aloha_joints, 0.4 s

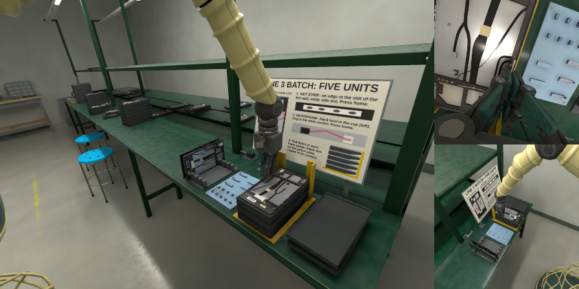R joints 119 2 -13 92 22 -29 -15, 783 -358 105, 0 1 -100, 21 98 1, 1. Torso joints 726. Camera 192 -614 503, 71 57 -41, 59 -80 -9
[2.076, 0.041, -0.226, 1.603, 0.378, -0.514, -0.270, 0.01, 0.726]

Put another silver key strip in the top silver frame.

[2.069, 0.041, -0.223, 1.601, 0.379, -0.510, -0.269, 0.00, 0.726]
